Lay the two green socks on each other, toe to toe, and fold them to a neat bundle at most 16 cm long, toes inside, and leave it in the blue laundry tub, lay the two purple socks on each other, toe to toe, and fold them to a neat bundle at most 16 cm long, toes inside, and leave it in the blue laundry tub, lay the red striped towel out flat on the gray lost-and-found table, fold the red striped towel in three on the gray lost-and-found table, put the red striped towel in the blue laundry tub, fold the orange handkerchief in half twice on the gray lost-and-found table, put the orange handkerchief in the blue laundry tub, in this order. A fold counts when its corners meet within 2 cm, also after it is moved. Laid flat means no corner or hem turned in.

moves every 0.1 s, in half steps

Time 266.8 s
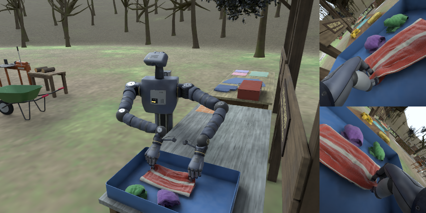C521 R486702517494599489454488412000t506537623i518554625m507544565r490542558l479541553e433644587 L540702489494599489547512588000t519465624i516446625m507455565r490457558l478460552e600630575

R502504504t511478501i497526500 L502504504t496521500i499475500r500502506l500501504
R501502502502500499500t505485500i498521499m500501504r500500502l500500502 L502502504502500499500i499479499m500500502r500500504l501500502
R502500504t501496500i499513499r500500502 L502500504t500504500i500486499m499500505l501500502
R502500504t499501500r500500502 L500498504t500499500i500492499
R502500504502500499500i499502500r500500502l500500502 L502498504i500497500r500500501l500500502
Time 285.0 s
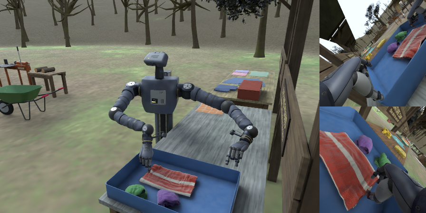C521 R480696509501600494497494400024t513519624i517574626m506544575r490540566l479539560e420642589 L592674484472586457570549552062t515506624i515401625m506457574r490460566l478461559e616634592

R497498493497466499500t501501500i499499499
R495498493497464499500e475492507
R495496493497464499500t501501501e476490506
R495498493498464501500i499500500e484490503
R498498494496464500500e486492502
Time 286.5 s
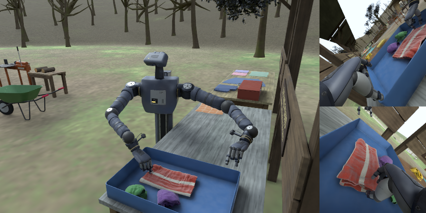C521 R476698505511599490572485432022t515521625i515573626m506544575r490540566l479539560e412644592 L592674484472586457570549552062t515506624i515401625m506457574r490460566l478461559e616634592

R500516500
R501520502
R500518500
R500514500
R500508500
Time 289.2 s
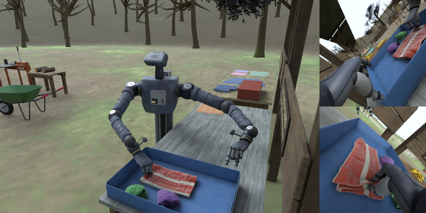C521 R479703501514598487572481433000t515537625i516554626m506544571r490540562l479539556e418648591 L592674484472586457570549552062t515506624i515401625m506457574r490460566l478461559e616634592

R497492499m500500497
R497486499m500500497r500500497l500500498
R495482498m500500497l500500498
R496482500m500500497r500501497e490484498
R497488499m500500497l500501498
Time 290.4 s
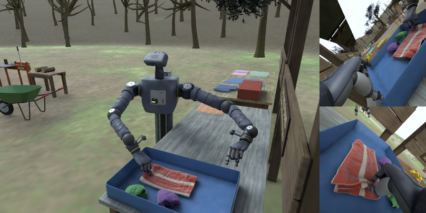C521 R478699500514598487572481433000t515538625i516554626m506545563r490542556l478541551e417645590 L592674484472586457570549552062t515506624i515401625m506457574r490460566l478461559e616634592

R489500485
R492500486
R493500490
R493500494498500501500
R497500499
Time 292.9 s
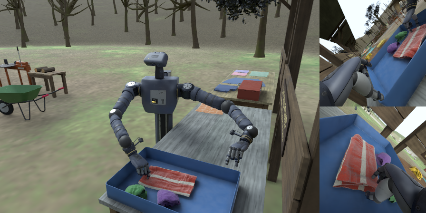C521 R473701498511599489572484432026t515518624i515575626m506543574r490541566l478539559e419645590 L592674484472586457570549552062t515506624i515401625m506457574r490460566l478461559e616635592

R495500504
R497498503
R497494503
R501486502
R500476500
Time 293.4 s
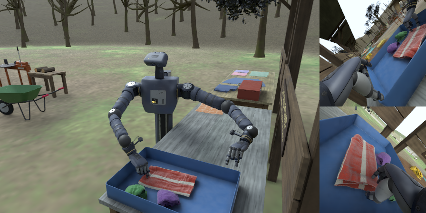C521 R472700499511599490572485432026t515518624i515575626m506543574r490541566l478539559e418645590 L592674484472586457570549552062t515506624i515401625m506457574r490460566l478461559e616635592

R500468500
R497460497
R492458492499502498500
R486458488497504497500e488476497
R481456482497508497500
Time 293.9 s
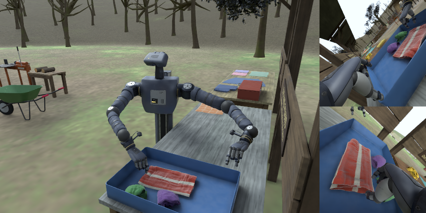C521 R470690497512599489571484431026t515518624i515575626m506543574r490541566l478539559e415639589 L592674484472586457570549552062t515506624i515401625m506457574r490460566l478461559e616634592

R480458478496508495500
R480462478496508495500
R484470483497506497500
R489480489497504499500
R493492494
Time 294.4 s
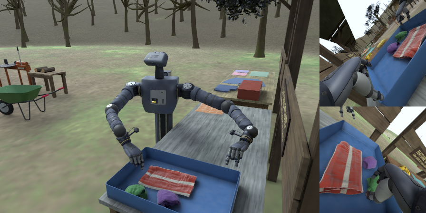C521 R466681492514598485566480428026t515518624i515575626m506543574r490541566l478539559e414636589 L592674484472586457570549552062t515506624i515401625m506457574r490460566l478461559e616634592

hold
hold
hold
R491496504499506498500
R477494508497512497500
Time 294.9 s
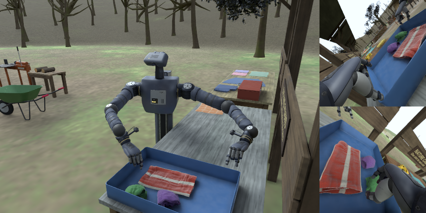C521 R464680492514598484563479426026t515518624i515575626m506543574r490541566l478539559e413635589 L592674484472586457570549552062t515506624i515401625m506457574r490460566l478461559e616634592

R457490512491520495500
R444488517491528493500
R435490521491532493500e424488541
R433494522488532492500
R433502522486532493500
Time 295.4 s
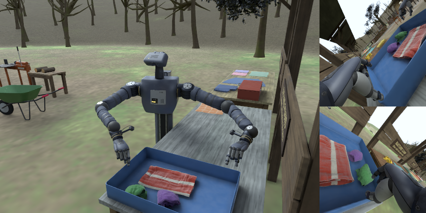C521 R448677496513594470540467414026t515518624i515575626m506543574r490541566l478539559e394634599 L592674484472586457570549552062t515506624i515401625m506457574r490460566l478461559e616634592

R434510524484530494500
R434512524482530494500
R438512522484528494500
R452508516489522494500
R469506509492514497500
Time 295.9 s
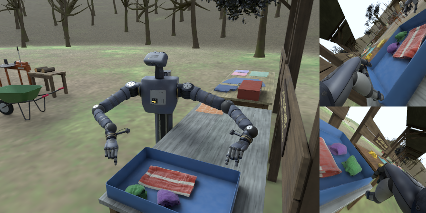C521 R432680501509589455517454413026t515518624i515575626m506543574r490541566l478539559e383645613 L592674484472586457570549552062t515506624i515401625m506457574r490460566l478461559e616634592

R486504504
hold
hold
hold
R510498498503496501500t500502500i500497499
R524494494505492502500t501510499i501489498m500500498r500500498l501500499
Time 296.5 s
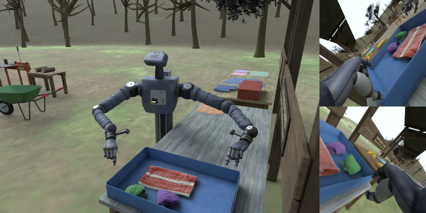C521 R432680501509589455517454413026t515518624i515575625m506543574r490541566l478539559e383646613 L592674484472586457570549552062t515506624i515401625m506457574r490460566l478461559e616634592

R542490491510484504500t500503500i500496500m500500501r500499500l501500500
R558490488514476507500t501511498i501489498m500500498r500500498l500500499
R565488485516472506500t499497501i499505501m500500501r500500501l500500501
R568490486518472506500t500496501e539446449
R571492489518472506500i499507501
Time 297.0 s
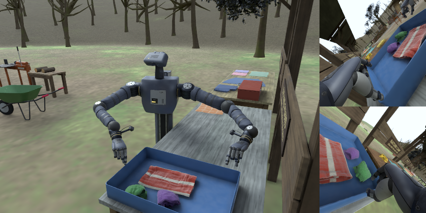C521 R448678499512594469537467414018t515523624i515571625m506543573r490540565l479539559e390634602 L592674484472586457570548553062t515506624i515401625m506457574r490460566l478461559e616634592

R573498493516472506500
R575512498514472507500t500499500
R574522501511474506500
R571528503509476507500
R562532504509478507500
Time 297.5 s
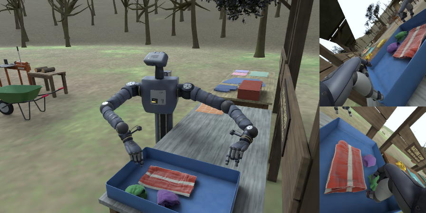C521 R468682498512598484560480423022t515521625i515573625m506543574r490540566l479539560e406633592 L592674484472586457570548552062t515506624i515401625m506457574r490460566l478461559e616634592

R543540504507482506500
R524548501503486503500
R508550499503488501500
R499548498500490500500
R497538499500492500500
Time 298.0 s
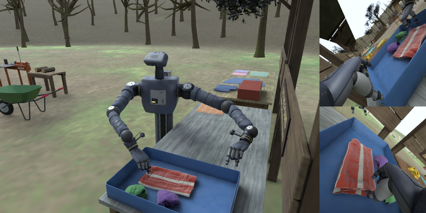C521 R474695499511599490571485431022t515521625i515573625m506543574r490540566l479539560e416641589 L592674484472586457570548552062t515506624i515401625m506457574r490460566l478461559e616634592

R500526500
R500516500
R500514500
R500514500e506500498
R500516500
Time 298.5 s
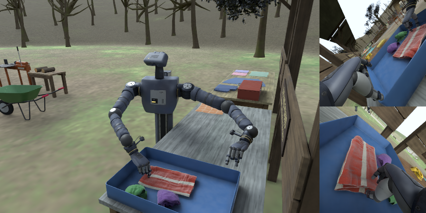C521 R474700499511599490572486432022t515521625i515573625m506543574r490540566l479539560e419643589 L592674484472586457570549552062t515506624i515401625m506457574r490460566l478461559e616634592

R497516499
R498514501t500505500i500496500
R502506499t500506500
R504502498i500495500
R503500497t500505500i500495500
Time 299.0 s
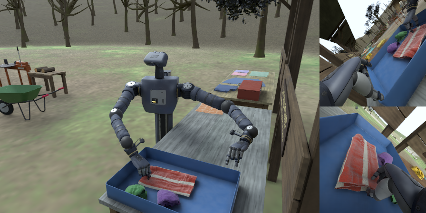C521 R474703498511599490572485432015t515526625i515570625m506543574r490540566l479539560e421644589 L592674484472586457570549552062t515506624i515401625m506457574r490460566l478461559e616634592

R503500497497500499500t500505500i500495500
R503500497i500495500
R503500497499500498500t499504500i500495500
Rt500505500i501494500
R504500498499500498500t500505500i501494500
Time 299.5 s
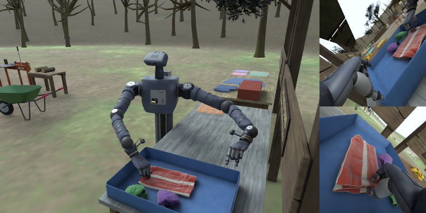C521 R475703497512599489572484432006t515532625i515563626m506543574r490540566l479539560e422645589 L592674484472586457570549552062t515506624i515401625m506457574r490460566l478461559e616634592

R503500497t500505500i501494500
R503500497t500505500i501494500
R505500496497500499500t500505500i501493500
R505498496t500506499i501493499
R504500498t500507499i501492498
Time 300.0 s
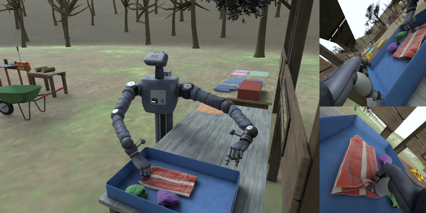C521 R476703496513598488572482433000t515537625i516557627m506543574r490540566l479539560e423645589 L592674484472586457570549552062t515506624i515401625m506457574r490460566l478461559e616634592

R503500497499500498500t500508499i501492498
R503500497t500511496i501489496
R503500497t502526489i504473488m500500497r500500497l500500498
Rt505538479i508461478
R500498500t505541477i509459475m500500497l501500497
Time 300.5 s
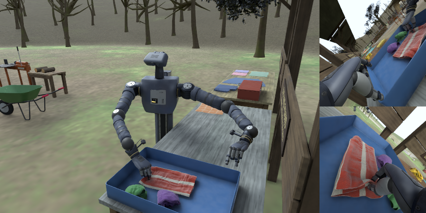C521 R477703495514598487572481433000t516539625i517555626m506543572r490540564l479539558e425645589 L592674484472586457570549552062t515506624i515401625m506457574r490460566l478461559e616634592

R498492501m500500497r500500497
R494486501m500500497l501501498
R494484501m500500497r500500497l500500498
R496486500m500500497r499500497l500500498
R498492501m500500497l500500498
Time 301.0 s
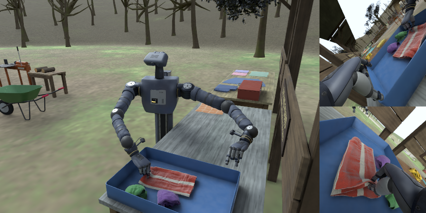C521 R476700495514598487572481433000t515539625i516555626m506544567r490540560l479540555e423644589 L592674484472586457570549552062t515506624i515401625m506457574r490460566l478461559e616634592

R498496501m500500497r500501497l500501498
Rm500500497l500501498
Rm500501498r500501498l500501498
Rr499501499
R497500497m500501499r499501499l500501499
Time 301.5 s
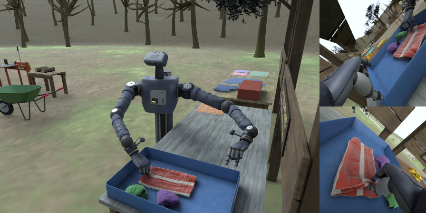C521 R476699495514598487572481433000t515539625i516555626m506544564r490541557l478541552e422644589 L592674484472586457570549552062t515506624i515401625m506457574r490460566l478461559e616634592

R492500492
R489502489r500501499
R489502489r500501499
R492506492
R497510497t505540478i508461477
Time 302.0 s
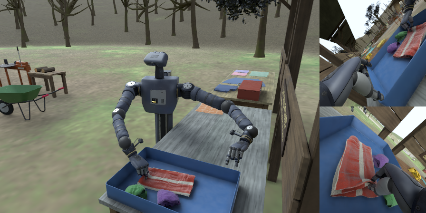C521 R474700493514598487572481433000t515539625i516555626m506545563r490543556l478542551e426644588 L592674484472586457570549552062t515506624i515401625m506457574r490460566l478461559e616634592

R498508501t503527487i505472486m500500502r500499502l500499501
R496502502t501501497i501500498m500500504r500498506l501497503
R495500504t500481500i499518499m500499509l501498507
R495500504501500502500t499479500i498522499m500500507
R495500504t499478500i498521499m500499507r500500502l500500504
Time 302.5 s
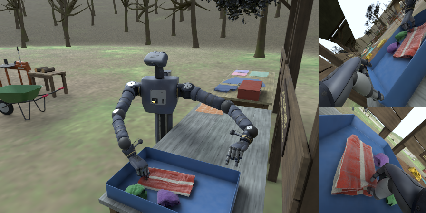C521 R473701494513598487572482433015t515526625i516568625m506544571r490541562l479539557e425644588 L592674484472586457570549552062t515506624i515401625m506457574r490460566l478461559e616634592

R495500504t500491500i499508500r500500502
R495502504503500501500t500499500i500501500r500500502l500500502
R495502504i500498500r500500502
R495500504i500498500r500500502
R493500505501500502500r500500502
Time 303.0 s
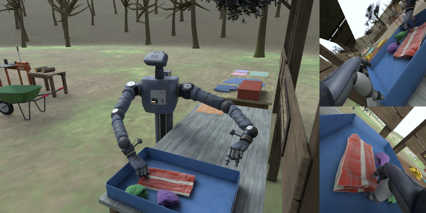C521 R472701495512599489572483433026t515518625i515576625m506543574r490541565l478539560e423644589 L592674484472586457570549552062t515506624i515401625m506457574r490460566l478461559e616634592

R495500504
R496500506501500502500
R496500506
R495500504
R495500504503500501500
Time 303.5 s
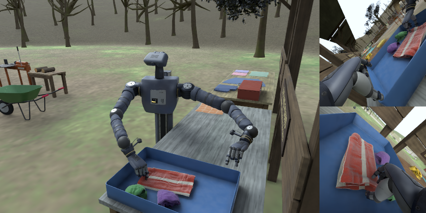C521 R470701496511599489572484432026t515518625i515575625m506543574r490541566l478539560e421644589 L592674484472586457570549552062t515506624i515401625m506457574r490460566l478461559e616634592

hold
R498500501
hold
hold
R501494502
R501486502
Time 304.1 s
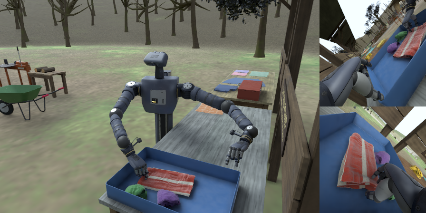C521 R470701496511599490572486432026t515518625i515575625m506543574r490541566l478539560e420644589 L592674484472586457570549552062t515506624i515401625m506457574r490460566l478461559e616634592

R500476500
R500468500
R497464499e486476497
R495462498
R492454492497504497500
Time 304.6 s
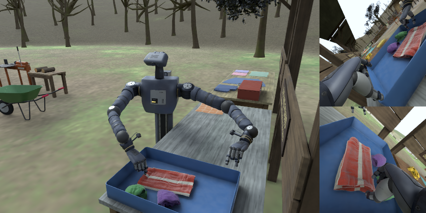C521 R469691496511599490572485432026t515518625i515575625m506543574r490541566l478539560e417639588 L592674484472586457570549552062t515506624i515401625m506457574r490460566l478461559e616634592

R488452488496508495500
R485450485496508495500
R485454485496508495500
R488464488497508497500
R490478491497504497500
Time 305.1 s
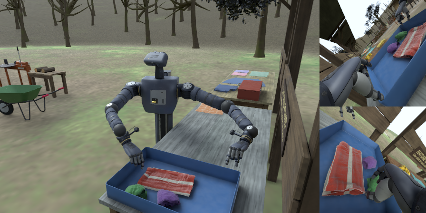C521 R466680492513598485566480428026t515518625i515575625m506543574r490541566l478539560e414634589 L592674484472586457570549552062t515506624i515401625m506457574r490460566l478461559e616634592

R494490496
hold
hold
hold
R493498503500506500500
R482498510497512499500
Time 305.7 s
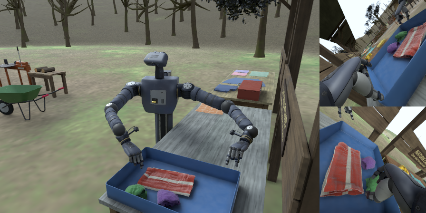C521 R466679492514598484565479427026t515518625i515575625m506543574r490541566l478539560e412634589 L592674484472586457570549552062t515506624i515401625m506457574r490460566l478461559e616634592

R470494517494518496500e444488522
R460494524491524495500
R455492526491528495500
R453494529491530495500
R452498531491530493500
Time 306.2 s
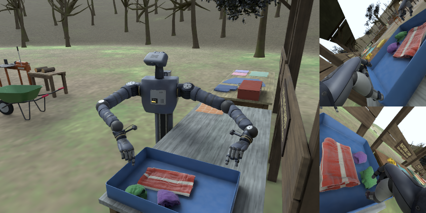C521 R456677497513596475548472417026t515518625i515575625m506543574r490541566l478539560e395630598 L592674484472586457570549552062t515506624i515401625m506457574r490460566l478461559e616634592

R453504533489530494500
R451508532487530495500
R451510532485530495500
R451512532485528495500
R456510530487526495500
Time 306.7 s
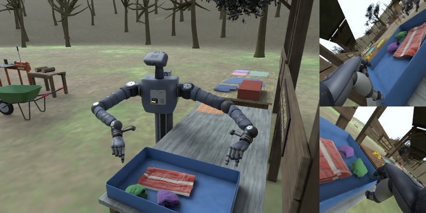C521 R441679506508591459519458411026t515518625i515575625m506543574r490541566l478539560e383640611 L592674484472586457570549552062t515506624i515401625m506457574r490460566l478461559e616634592

R466508521490520498500
R478506514493512499500
R490502507
R496500502500502500500
hold
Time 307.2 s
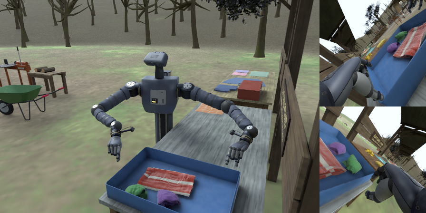C521 R435680509505588453509453412026t515518625i515575625m506543574r490541566l478539560e380646617 L592674484472586457570549552062t515506624i515401625m506457574r490460566l478461559e616634592

hold
L490502491500496500500
L479504481502490499500
L462508466503484501500
L447508453503480501500
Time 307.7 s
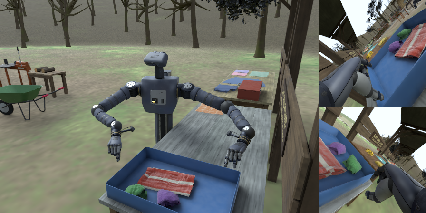C521 R435680509505588453509453412026t515518625i515575625m506543574r490541566l478539560e380646617 L588675480475587457566548558062t515506624i515401625m506457574r490460566l478461559e614635590

L441510447503478501500
L446510449503478501500
R500500500 L458508463502482499500
L473504477500488500500
L488502488
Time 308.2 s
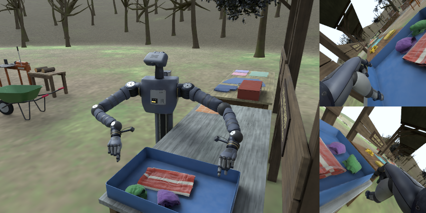C521 R435680509505588454509453412026t515518625i515575625m506543574r490541566l478539560e380646616 L575678468482587455555547569062t515506624i515401625m506457574r490460566l478461559e607635583

hold
hold
hold
L491500504504498498500t500495500i500504500
L479504507507498497500t500488500i500512500
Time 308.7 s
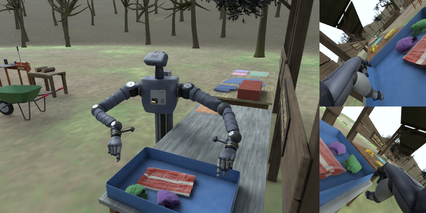C521 R435680509505588454509453412026t515518625i515575625m506543574r490541566l478539560e381646616 L573678468483588456554546571058t515503624i515404626m506457574r490460566l478461559e607635582

L465508510511496495500t500488500i500511500
L453512513517496495500t500489500i500510500
L445512515519494494500t500489500i500511500
L442514516521494493500t500488500i500511500e482452477
L442514516521494493500t500490500i500511500
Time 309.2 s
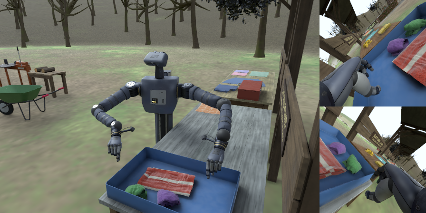C521 R435680509505588453509453412026t515518625i515575625m506543574r490541566l478539560e380646616 L561682472489594469553532578032t515486625i515421626m506457574r490460566l478461559e604626578

L443512515521494493500t500491500i500512500
L442514518521494493500t500491500i500513500
L442514516521492493500t500491500i500509500
L443514515521492493500t500490500i500507500
L443516515520494496500t501496499i501507498
